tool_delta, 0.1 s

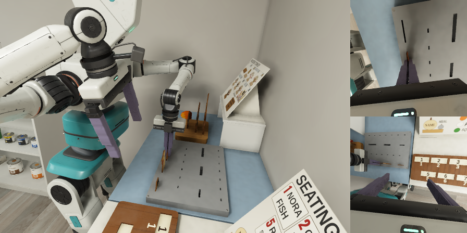R -107 250 468, 22 95 21, -20 25 -95, 128. L 2 506 785, 0 100 -1, 99 0 -17, 3. Base. Camera 531, 3 39 92, 100 -7 0

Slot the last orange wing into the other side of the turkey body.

R500500500 L500500483500500502497 B500500500
